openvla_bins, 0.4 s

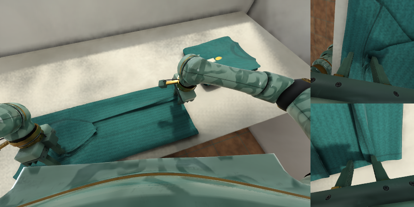R 104 -26 559, -4 36 93, -31 -89 33, 40. L -347 194 439, 12 74 66, -28 -61 74, 40. Base. Camera 1311, 0 -47 -89

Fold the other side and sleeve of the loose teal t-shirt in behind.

133 141 123 116 131 126 93 134 140 121 115 132 126 93 128 128 128
